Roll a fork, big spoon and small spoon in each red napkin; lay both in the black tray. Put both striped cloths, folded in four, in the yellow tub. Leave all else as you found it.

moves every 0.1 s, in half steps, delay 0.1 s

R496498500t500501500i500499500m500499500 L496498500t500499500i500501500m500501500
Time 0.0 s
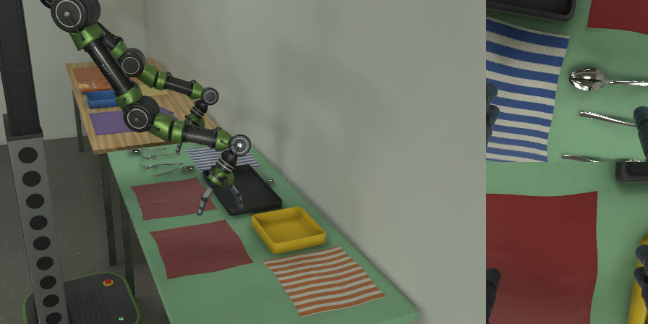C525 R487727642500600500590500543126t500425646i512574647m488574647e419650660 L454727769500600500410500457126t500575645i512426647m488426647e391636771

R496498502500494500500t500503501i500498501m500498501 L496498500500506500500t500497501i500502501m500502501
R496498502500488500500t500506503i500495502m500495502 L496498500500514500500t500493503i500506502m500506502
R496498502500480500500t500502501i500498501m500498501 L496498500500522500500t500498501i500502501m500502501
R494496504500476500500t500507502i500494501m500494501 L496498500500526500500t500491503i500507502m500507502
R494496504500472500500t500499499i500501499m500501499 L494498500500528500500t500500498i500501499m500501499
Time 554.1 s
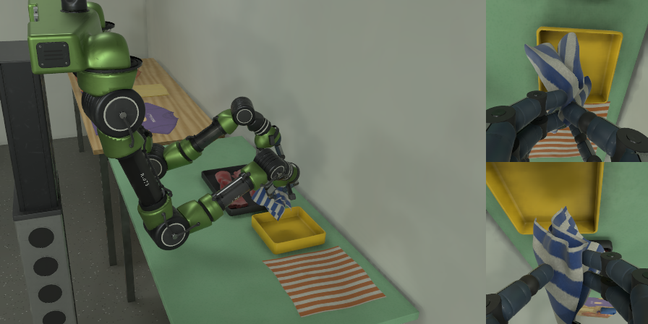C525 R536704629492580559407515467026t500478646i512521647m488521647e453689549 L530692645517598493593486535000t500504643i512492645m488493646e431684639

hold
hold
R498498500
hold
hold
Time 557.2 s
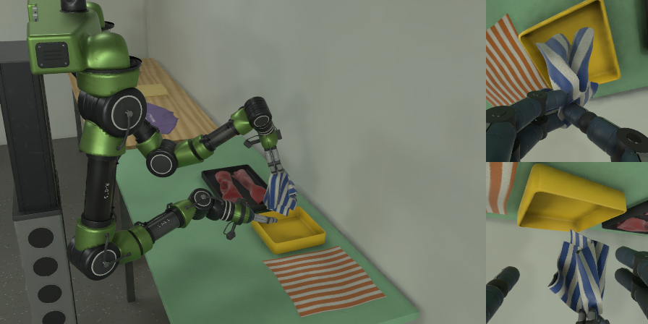C525 R518714608559544568423505564094t500444646i512555647m488555647e413692518 L535690644532594489509508599000t500504643i512492645m488493646e441679635

R477506540513538491500 L503498492496466496500
R478508542511536491500t500498500i500503500m500503500 L503498492495468494500
R478508542509534493500m500502500 L503498494498470496500
R480508544509532493500t500498500i500502500m500502500 L503498494498472496500
R480506544509530493500 L503498494498472496500
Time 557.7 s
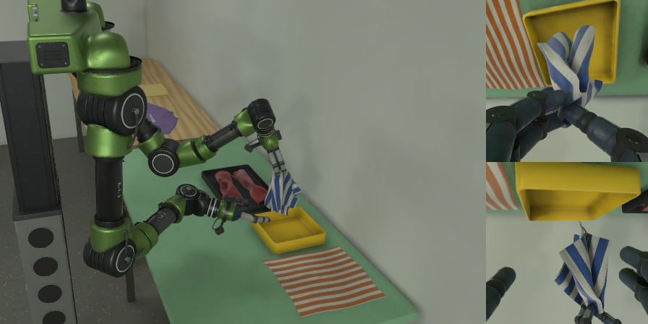C525 R515716616578534553443503582102t500440646i512559647m488559647e423693524 L537690642537593495486511598000t500504643i512492645m488493646e443677633

R482506544507530493500t500498500i500501500m500502500 L503498494498474496500
R482504542507528493500i500501500 L501500492498474496500
R483504540505526494500 L501498494498476496500
R486502529504518496500
L500498498
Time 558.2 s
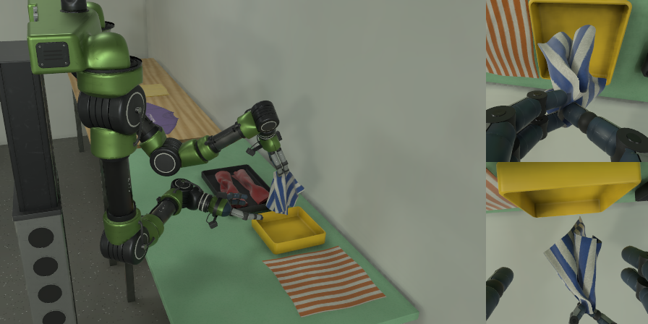C525 R512717624588527538460500592105t500438645i512560647m488561647e429694537 L538690641539592500469513594000t500504643i512492645m488493646e444676632

hold
hold
hold
hold
hold
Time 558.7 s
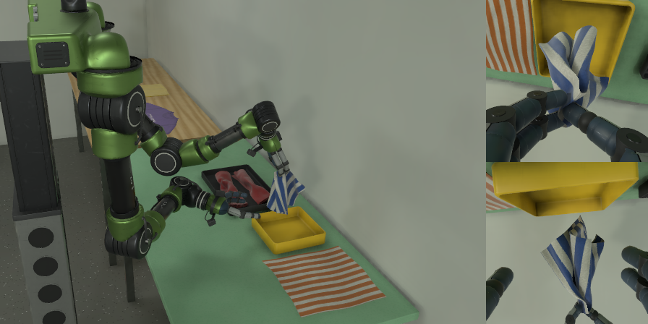C525 R511717626590526534465500593106t500438645i512560647m488561647e430694541 L538690641540592501465514593000t500504643i512492645m488493646e445676632

hold
hold
hold
L498498498
hold
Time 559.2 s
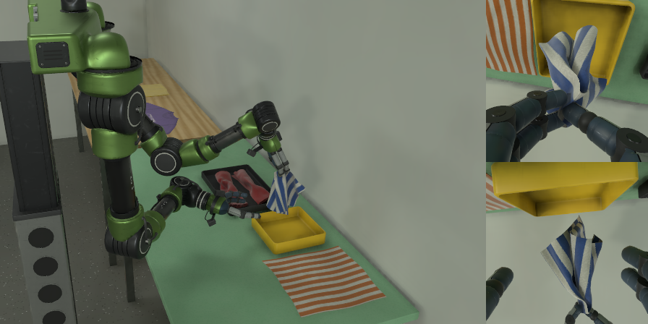C525 R511717626590526534464500593106t500438645i512560647m488561647e430694541 L538690641540592501465514593000t500504643i512492645m488493646e445676632

hold
hold
hold
hold
hold
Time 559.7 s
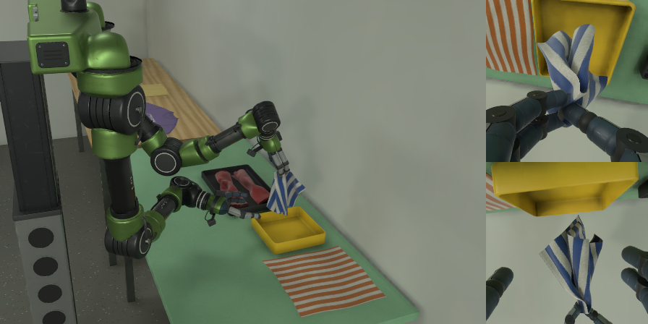C525 R511717626590526534464500593106t500438645i512560647m488561647e430694541 L538690641540592501465514593000t500504643i512492645m488493646e445676632

hold
hold
hold
hold
hold
R510498503i500501500
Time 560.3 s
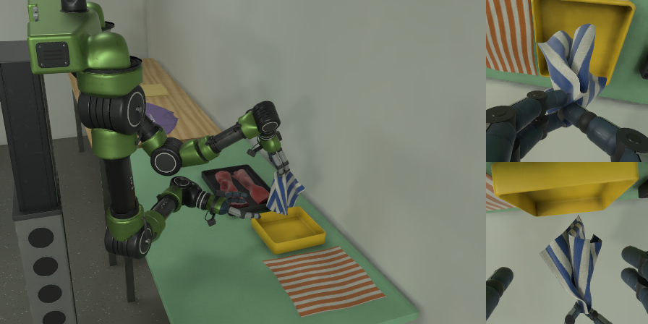C525 R511717626590526534464500593106t500438645i512560647m488561647e430694541 L538690641540592501465514593000t500504643i512492645m488493646e445676632

R523496506t500499500m500501500
R535494511i500501500
R543494514500502500500
R552496518
R558496519
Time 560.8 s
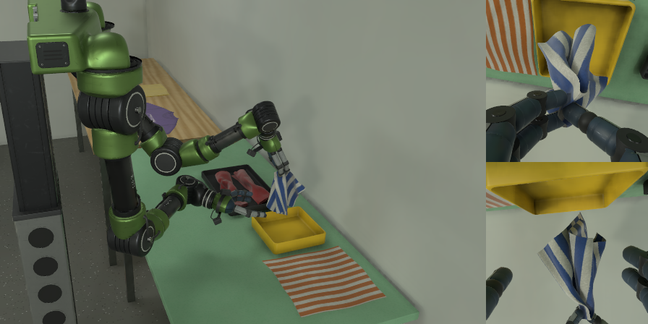C525 R517716628590526534465500594107t500437645i512561647m488562647e431693544 L538690641540592501465514593000t500504643i512492645m488493646e445676632

R560498523
R560498523t500503500i500498500m500497500
R558500523t500505501i500497501
R552500522t500503500i500497500
R546500518t500503500m500498500
